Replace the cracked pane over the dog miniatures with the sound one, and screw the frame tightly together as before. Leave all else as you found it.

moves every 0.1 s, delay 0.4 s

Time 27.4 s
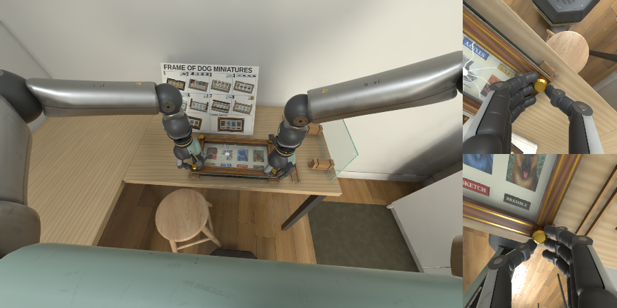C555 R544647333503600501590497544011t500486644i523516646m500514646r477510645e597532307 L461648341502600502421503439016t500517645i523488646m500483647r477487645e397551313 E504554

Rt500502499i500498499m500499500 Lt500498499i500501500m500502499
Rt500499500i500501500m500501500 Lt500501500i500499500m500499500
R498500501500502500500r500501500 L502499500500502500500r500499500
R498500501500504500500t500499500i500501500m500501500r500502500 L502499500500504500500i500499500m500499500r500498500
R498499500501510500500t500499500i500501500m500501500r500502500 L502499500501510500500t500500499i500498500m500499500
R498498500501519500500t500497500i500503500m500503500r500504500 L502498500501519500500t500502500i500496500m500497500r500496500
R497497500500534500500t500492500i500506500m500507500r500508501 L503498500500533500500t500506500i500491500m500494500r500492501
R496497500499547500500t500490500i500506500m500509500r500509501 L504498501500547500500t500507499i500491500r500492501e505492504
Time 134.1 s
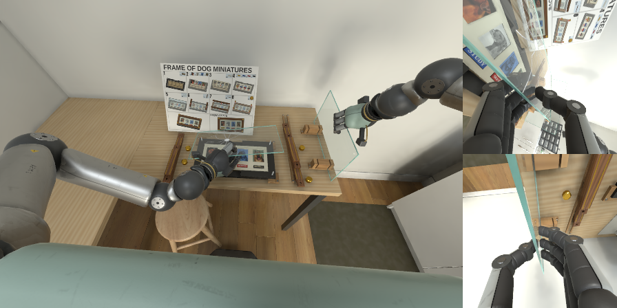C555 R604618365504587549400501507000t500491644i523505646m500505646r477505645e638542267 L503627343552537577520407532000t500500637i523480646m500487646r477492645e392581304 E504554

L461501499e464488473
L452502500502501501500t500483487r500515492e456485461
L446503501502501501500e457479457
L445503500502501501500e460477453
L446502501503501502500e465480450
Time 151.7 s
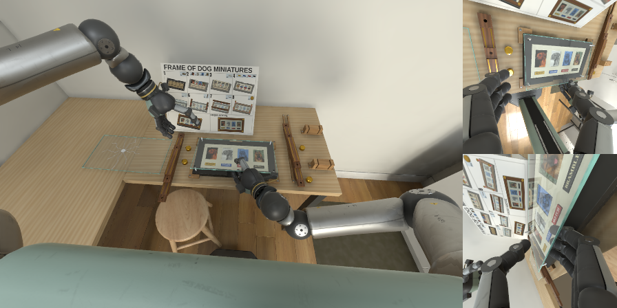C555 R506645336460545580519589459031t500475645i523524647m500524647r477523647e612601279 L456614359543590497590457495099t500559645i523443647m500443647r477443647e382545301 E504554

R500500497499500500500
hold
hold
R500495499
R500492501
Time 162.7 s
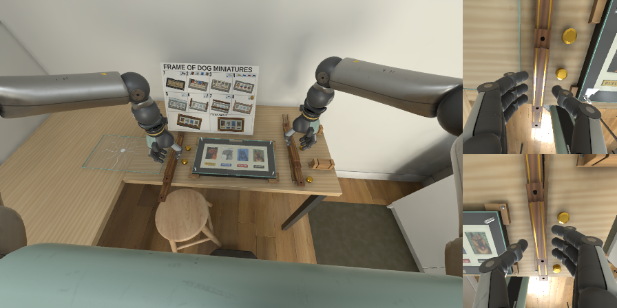C555 R569642365500600499600500502040t500470645i523528647m500528647r477528647e605549305 L437646349500600500600500493040t500530645i523473647m500472647r477473647e386546305 E504554

R500509499501499500500e496501502 L500509499
R500516498e495501503 L500516499
R499517498500499500500e494504505 L500517499e505508504
R500514499 L500515499
R501508498 L499508499
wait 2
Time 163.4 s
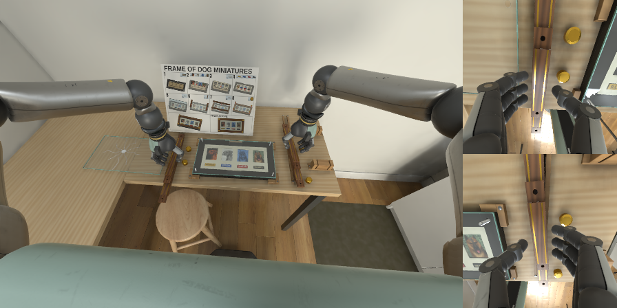C555 R569649365500600500600500503040t500470645i523528647m500528647r477528647e604551305 L437653349500600500600500493040t500530645i523473647m500472647r477472647e387549305 E504554

hold
Rt500503500i500498500m500498500r500498500 L500500499500499500500t500498500i500502500m500502500r500502500
Rt500506500i500495500m500495500r500494500 Lt500495500i500505500m500505500r500506500
Ri500492500m500491500r500491500 Lt500491500i500509500m500508500r500509500
Rt500506500i500495500m500495500r500494500 Lt500495500i500505500m500505500r500505500
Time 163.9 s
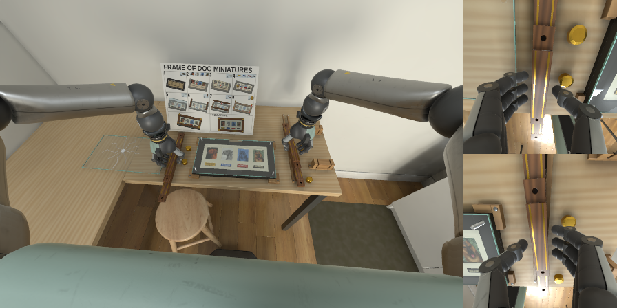C555 R569650365500600500600500503040t500470645i523528647m500528647r477528647e603551306 L437654349500600500600500493040t500530645i523473647m500472647r477472647e387550306 E504554

Rt500506500i500495500m500495500r500494500 Lt500495500i500505500m500505500r500505500
Rt500502500i500499500m500499500r500499500 Lt500499500i500501500m500501500r500501500
Rt500510496i500496498m500495498r500495498 Lt500490496i500505498m500504498r500505498
R500499499t500519492i500491497m500490497r500490496 L500498499t500481492i500509497m500509497r500510497
R500494499t500525489i500487496m500487496r500486495 L500493499t500475489i500513496m500512496r500513496
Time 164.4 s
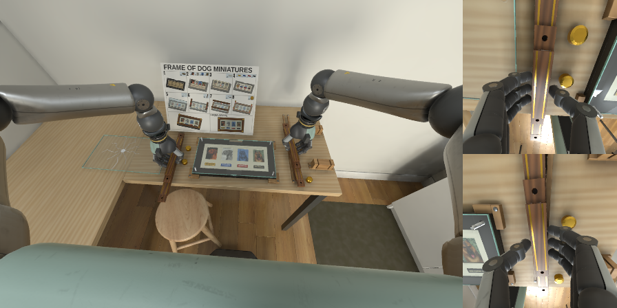C555 R569651365500600500600500503027t500476645i523521647m500521647r477521647e603551305 L437654349500600500600500494027t500524645i523479647m500479647r477479647e387550306 E504554

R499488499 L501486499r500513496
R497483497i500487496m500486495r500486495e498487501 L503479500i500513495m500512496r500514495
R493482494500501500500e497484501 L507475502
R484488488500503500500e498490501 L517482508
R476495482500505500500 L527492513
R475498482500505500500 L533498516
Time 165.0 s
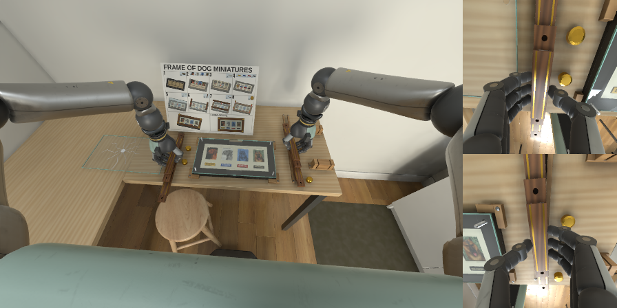C555 R569648365500600500600500503022t500479644i523520646m500519646r477519646e604550305 L437651349500600500600500494022t500521644i523480646m500480646r477481647e387549305 E504554

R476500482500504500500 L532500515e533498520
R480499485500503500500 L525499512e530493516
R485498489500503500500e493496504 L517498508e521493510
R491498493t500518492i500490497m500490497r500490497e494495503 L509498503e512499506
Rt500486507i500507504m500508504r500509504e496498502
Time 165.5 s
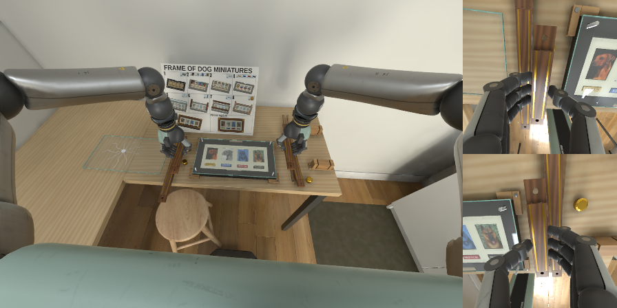C555 R560644359500600500600500497022t500479644i523519646m500519646r477519646e604546305 L447645355500600500600500494022t500521644i523481646m500481646r477481647e395546312 E504554

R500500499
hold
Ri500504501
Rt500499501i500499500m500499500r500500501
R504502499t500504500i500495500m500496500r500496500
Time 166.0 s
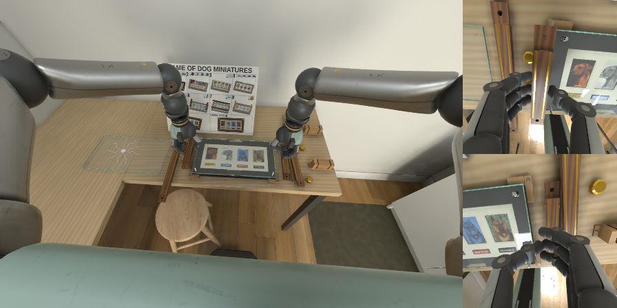C555 R553643354500600500600500493000t500496639i523508643m500511644r477508643e602544306 L455644359500600500600500494022t500521644i523481646m500481646r477481647e404543316 E504554

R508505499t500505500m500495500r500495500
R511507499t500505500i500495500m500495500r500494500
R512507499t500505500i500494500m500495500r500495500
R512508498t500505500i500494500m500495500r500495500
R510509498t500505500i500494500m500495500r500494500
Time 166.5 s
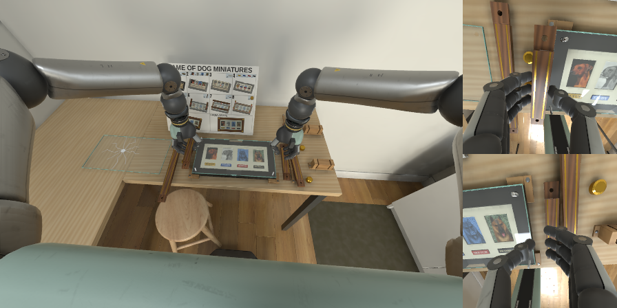C555 R553644354500600500600500493014t500484645i523515647m500515647r477516647e602544306 L455644359500600500600500494022t500521644i523481646m500481646r477481647e404543316 E504554

R506510499t500505500m500495500r500495500
R503510499t500504498i500497499m500497499r500498499
R501509499t500512494i500493497m500493497r500494497
R500506499m500492497r500494497
R500505499t500504499i500499500m500496499r500499500
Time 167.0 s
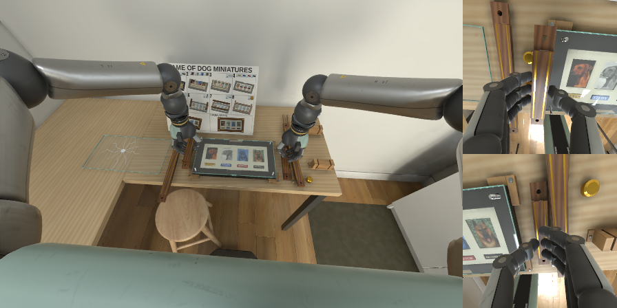C555 R559649354500600500600500493000t500491645i523506647m500508647r477508647e605547304 L455644359500600500600500494022t500521644i523481646m500481646r477481647e403543316 E504554

R500504499t500501500i500502501m500496499r500502501
Rm500497499
R499503499t500501499
hold
Rt500503498
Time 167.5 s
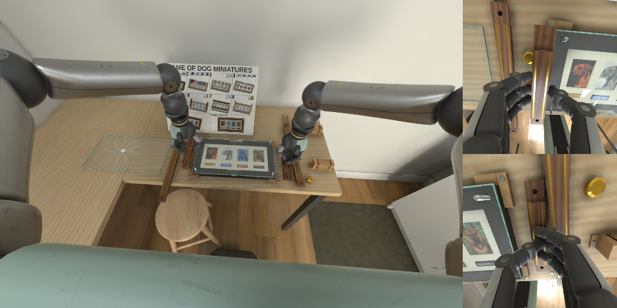C555 R560653354500600500600500493000t500495644i523500645m500508647r477501645e605549304 L455644359500600500600500494022t500521644i523481646m500481646r477481647e404543316 E504554

Rt500512494i500495498m500492497r500495498
R499502495t500520489i500491496m500487495r500491496
R498501491t500522487i500490495m500485494r500490495
R497501485
R496502481i500497498
R495502479r500499500
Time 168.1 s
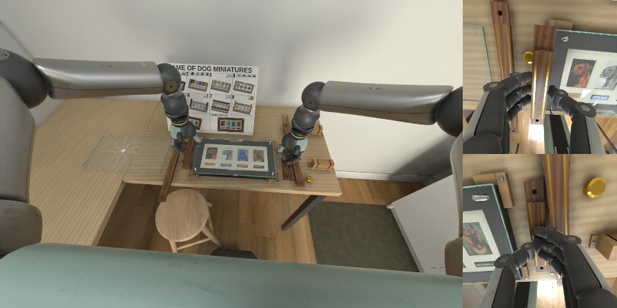C555 R560653354500600500600500493000t500495643i523500645m500508646r477501645e605550305 L455644359500600500600500494022t500521644i523481646m500481646r477481647e404543316 E504554

R495502478t500517489
R496502478t500513492i500502501m500485494r500502501
R496502479t500506496i500505503m500489496r500505503
R496502478t500501499i500508504m500492498r500507504
R496502478t500495501i500509504m500496499r500509504
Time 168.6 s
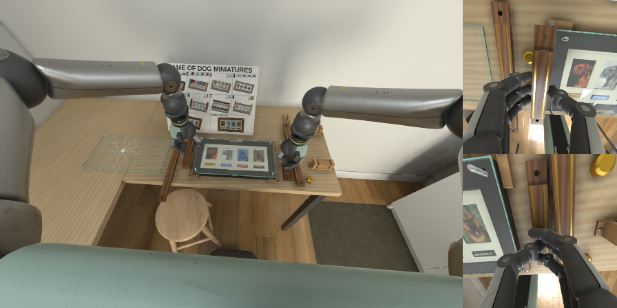C555 R558653347500600501600500493000t500499642i523492641m500510647r477493641e608549303 L455644359500600500600500494022t500521644i523481646m500481646r477481647e404543316 E504554

R496501478
R496501479
R495501480
R495501481
R497501486
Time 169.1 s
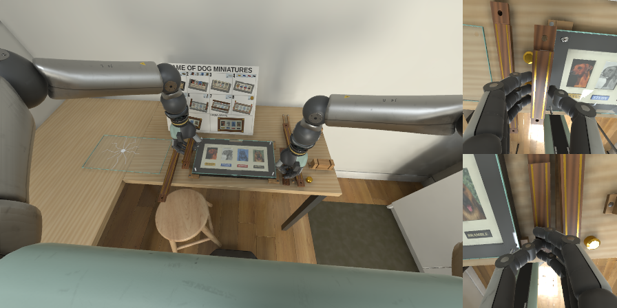C555 R556654336500600501600500494000t500495643i523500645m500509647r477501645e611550300 L455644359500600500600500494022t500521644i523481646m500481646r477481647e404543316 E504554

hold
hold
Lt500478491r500515494
R500499499t500507497i500498499m500495498r500497499
R500494500t500515492i500493497m500490496r500492497
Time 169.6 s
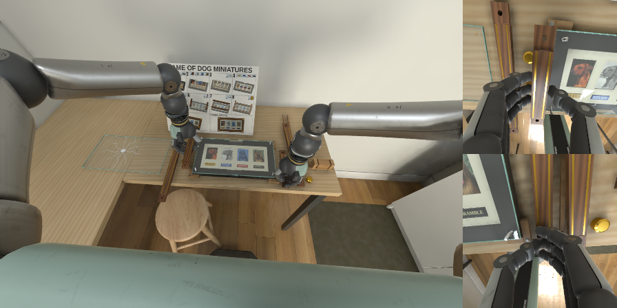C555 R554654328500600500600500494000t500493644i523502645m500508647r477504646e613551299 L455644359500600500600500494022t500521644i523481646m500481646r477481647e404543316 E504554

R501487502e501489500
R502487512503500500500t500506497i500499500m500493498r500498500
R504493526506500500500t500498501i500505503m500496499r500505502
R505497536508500500500t500496501i500506503m500497499r500506502
R506498541509501499500
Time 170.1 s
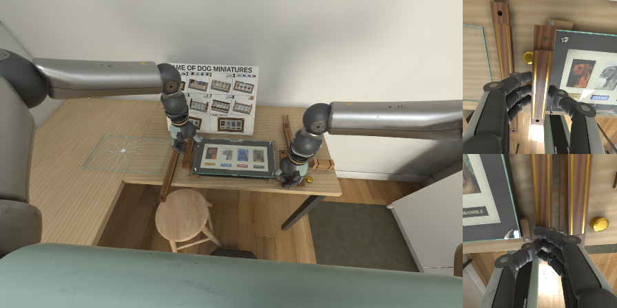C555 R554653328500600500600500493000t500497642i523498644m500509647r477499644e613550299 L455644359500600500600500494022t500521644i523481646m500481646r477481646e404543316 E504554

R506498542509501499500
R506498542510500499500t500501499m500497499
R506498542510500499500t500510495i500495498m500492497r500495498
R507498542510500499500t500519489i500491495m500488494r500491495
R505500535509500500500t500517491m500488495r500492496
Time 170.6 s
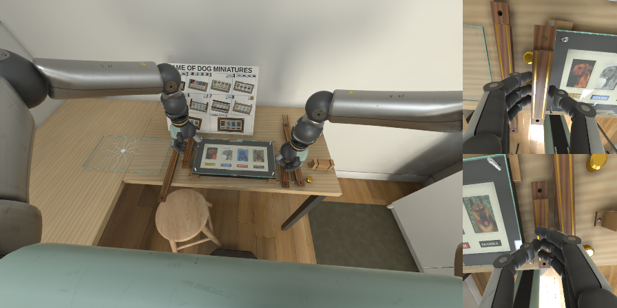C555 R556650346501599513600500493000t500493643i523502646m500508647r477503646e612548300 L455644359500600500600500494022t500521644i523481646m500481646r477481646e404543316 E504554

R504503525506500500500t500508495i500498499m500491496r500498499
R503508513504500500500t500499500i500505503m500494498r500505503
R501512504t500494502i500508504m500497499r500508504
R500509497t500495502
R499503494e498500501
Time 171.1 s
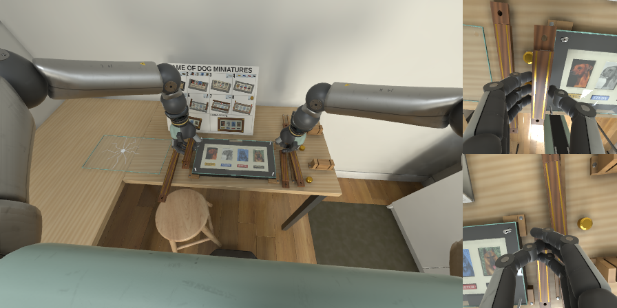C555 R560649368502596528600500493000t500499640i523494642m500510648r477495642e609549302 L455644359500600500600500494022t500521644i523481646m500481646r477481646e404543316 E504554

R499500490t500499500m500497499
R498499486t500509495i500496498m500492497r500495498
R499499483t500517490i500491496m500488495r500491496
R499499483t500516491
R499499482t500507496i500498499m500492496r500498499
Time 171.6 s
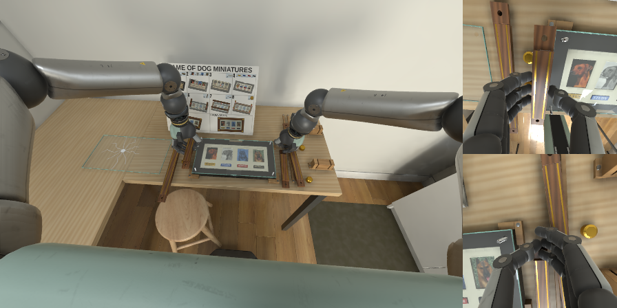C555 R560653369502595531600500493000t500494642i523502645m500509647r477503646e608551303 L455644359500600500600500494022t500521644i523481646m500481646r477481646e403543316 E504554

R499499482t500499500i500505502m500495498r500505502
R499499482t500493503i500508504m500498500r500508504
R498500482
R498500482
R499501482t500504498i500499499m500495498r500501501
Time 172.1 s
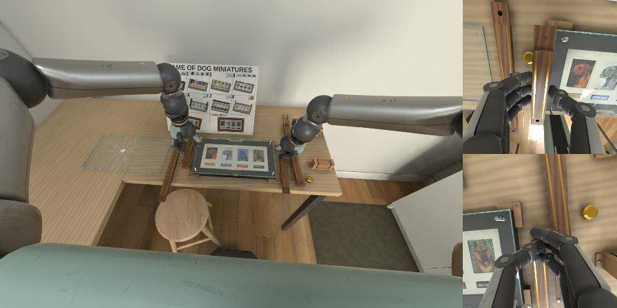C555 R559653361502595531600500493000t500499640i523495642m500510648r477496642e612551300 L455644359500600500600500494022t500521644i523481646m500481646r477481646e403543316 E504554

R499501487t500513493i500493496m500490495r500496498
R500501494t500519488i500490494m500487493r500492496
Rt500514492i500494497m500489495r500495498
Rt500505497i500500501m500492497r500501501
Rt500497501i500506504m500495499r500506503
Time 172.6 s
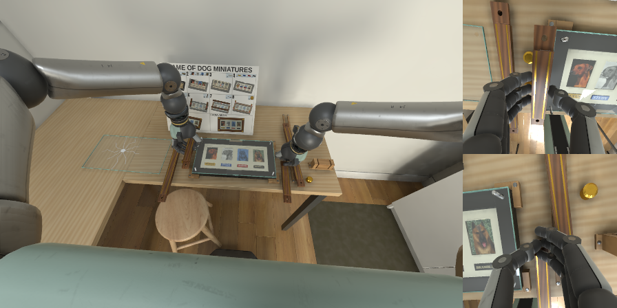C555 R558653352502595531600500493000t500495642i523501645m500508648r477500644e615551298 L455644359500600500600500494022t500521644i523481646m500481646r477481646e404543316 E504554

Rt500492503i500508504m500498500r500509504
hold
R500499500
Rt500503498i500499499m500496498r500499499
Rt500513494i500493497m500490496r500493497
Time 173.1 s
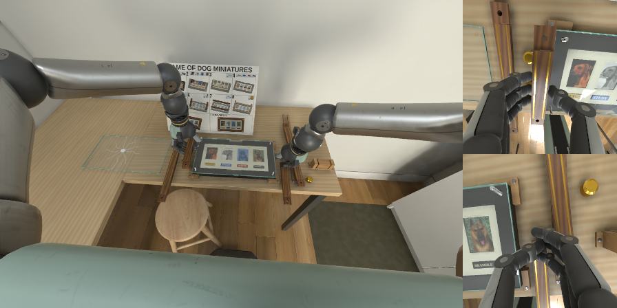C555 R558654351502595531600500493000t500497640i523497644m500510648r477498644e615551297 L455644359500600500600500494022t500521644i523481646m500481646r477481646e404543316 E504554

Rt500520489i500490495m500487494r500490495
Rt500514492i500494497m500490495r500494497
R499497498t500508495i500499499m500491496r500499499
R499490497499500500500t500495500i500510503m500499498r500510503
R499486493497500500500t500478504i500521504m500512500r500522504
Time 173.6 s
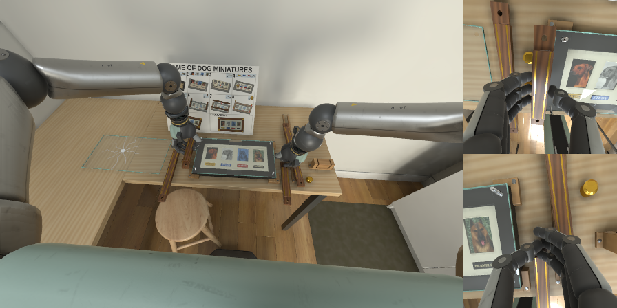C555 R558654351502595531600500493000t500497640i523498644m500508647r477499644e615551297 L455644359500600500600500494022t500521644i523481646m500481646r477481646e404543316 E504554

R498490482493500500500t500470505i500524504m500518501r500522504
R497496472491500500500t500475504i500522502m500517501r500521502
R496498469490500501500t500486502i500515501m500509500
R496499468489500501500m500503499e497496502
R496499468489500501500m500500499
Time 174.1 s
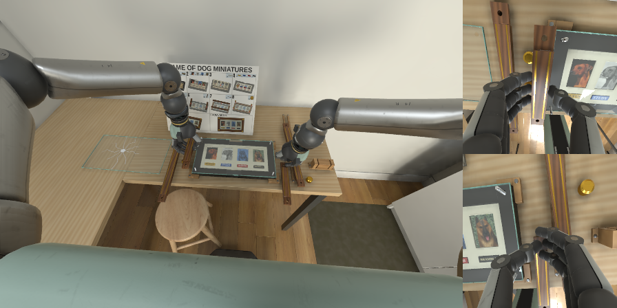C555 R558650349502596528600500493007t500490641i523506645m500515647r477508645e615549297 L455644359500600500600500494022t500521644i523481646m500481646r477481646e404543316 E504554

R496499469489500501500t500500501
R497499474491500501500m500499500
R498499480493499500500m500499500
R499500489t500501500
R499500496499500500500t500501500
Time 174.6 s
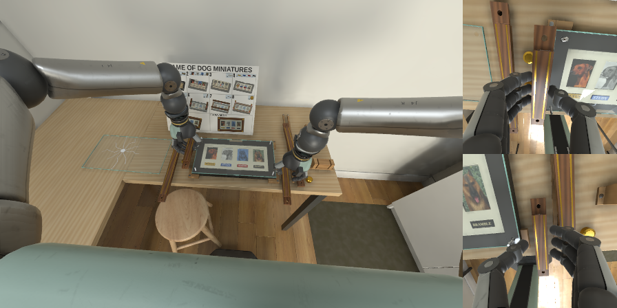C555 R556649332500600508600500493038t500471644i523525646m500527647r477524646e616547297 L455644359500600500600500494022t500521644i523481646m500481646r477481646e404543316 E504554

Rt500501500m500499499
hold
hold
R500505499
R500510499
R501512499
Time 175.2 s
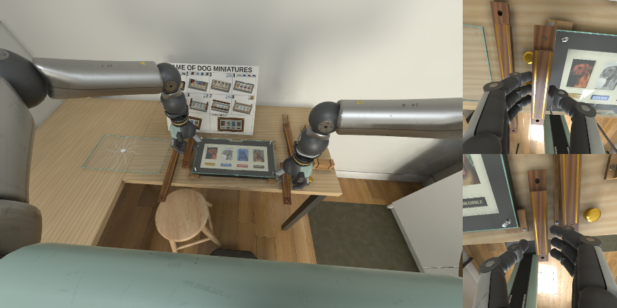C555 R555649325500600500600500493035t500472644i523525646m500526647r477525646e616547297 L455644359500600500600500494022t500521644i523481646m500481646r477481646e404543316 E504554

R500511500
R499506499
R498502499
R497500499
R496499500
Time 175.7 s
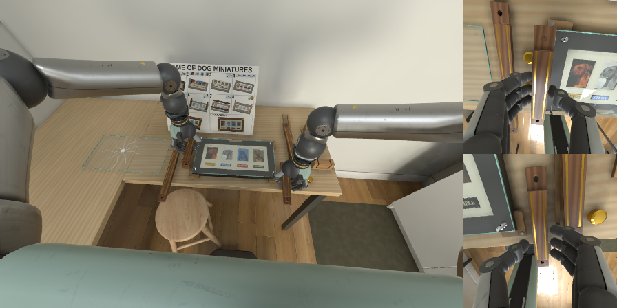C555 R555654325500600500600500493035t500473644i523525646m500525646r477525646e615550297 L455644359500600500600500494022t500521644i523481646m500481646r477481646e404543316 E504554

R496499500
R497500499
R498500499
hold
R501499499
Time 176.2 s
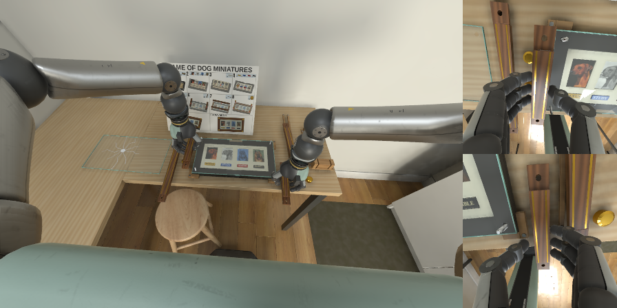C555 R554655325500600500600500493035t500473644i523525646m500525646r477525646e614551298 L455644359500600500600500494022t500521644i523481646m500481646r477481646e404543316 E504554

R502500499
R501501499
R501502499
R500502499
hold
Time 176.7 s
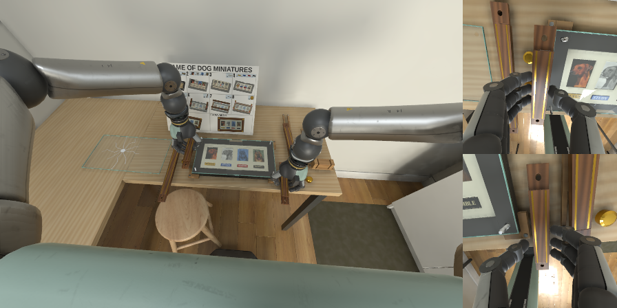C555 R554656325500600500600500493035t500473644i523525646m500525646r477525646e614551299 L455644359500600500600500494022t500521644i523481646m500481646r477481646e404543316 E504554

R500501499
Rt500501500
Rt500501501
hold
Ri500499500m500499500r500499500
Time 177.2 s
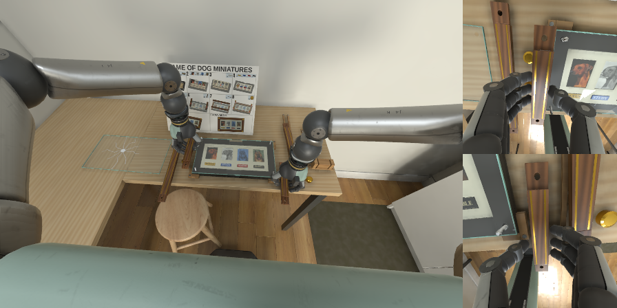C555 R554656325500600500600500493035t500473644i523525646m500525646r477525646e614552299 L455644359500600500600500494022t500521644i523481646m500481646r477481646e404543316 E504554

Rt500504500i500496500m500496500r500495500
Rt500506499
Ri500496500m500496500r500495500
Rt500506499i500496500m500496500r500495500
Rt500501500i500496500m500496500
Ri500501500m500499500r500501500
Rt500509497i500496499m500497499r500496499
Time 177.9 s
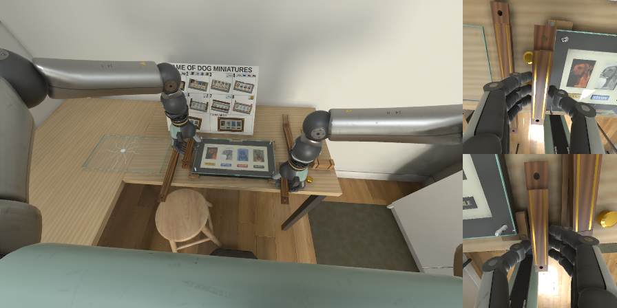C555 R554657325500600500600500493028t500476645i523522646m500522646r477521646e614552298 L455644359500600500600500494022t500521644i523481646m500481646r477481646e404543316 E504554

R500498499t500519492i500491497m500492497r500491496
R500493499t500526489i500487496m500488496r500486495
R500486500t500522491i500488496m500489496r500488496
R500477500t500516494i500491497m500491497r500490497
R500472501
R499475509
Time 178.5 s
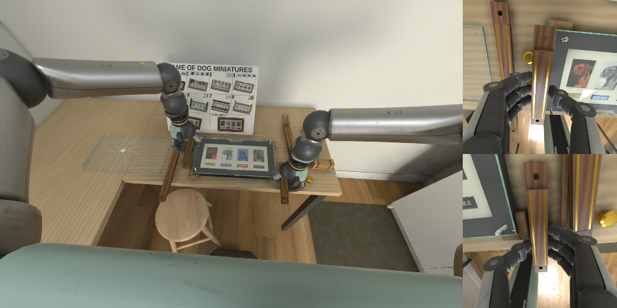C555 R554656325500600500600500493022t500479644i523520646m500520646r477519646e614551298 L455644359500600500600500494022t500521644i523481646m500481646r477481646e404543316 E504554

R499482520
R499491529e486492510
R498498533
R498500533
R499500532
